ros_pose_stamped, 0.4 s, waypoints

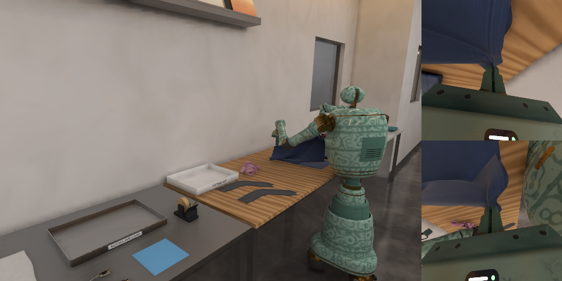R 301 104 282, -20 31 -93, -85 -53 0, 4. L 608 309 137, 36 -9 -93, 61 77 17, 3. Base. Camera -1570 1423 706, 95 -21 -22, -22 -98 -1
right_pose: {position: {x: 0.3012, y: 0.1038, z: 0.2821}, orientation: {x: -0.860, y: 0.475, z: 0.165, w: 0.090}}
right_gripper: {position: 0.0036}
left_pose: {position: {x: 0.6078, y: 0.3092, z: 0.1367}, orientation: {x: 0.335, y: 0.923, z: 0.023, w: 0.189}}
left_gripper: {position: 0.0027}
base: {forward: 0.0000, left: 0.0000, turn_left: 0.000}

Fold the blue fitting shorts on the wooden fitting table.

right_pose: {position: {x: 0.3003, y: 0.1036, z: 0.2827}, orientation: {x: -0.860, y: 0.475, z: 0.165, w: 0.090}}
right_gripper: {position: 0.0024}
left_pose: {position: {x: 0.6072, y: 0.3092, z: 0.1373}, orientation: {x: 0.336, y: 0.922, z: 0.023, w: 0.190}}
left_gripper: {position: 0.0025}
base: {forward: 0.0078, left: -0.0118, turn_left: 0.000}
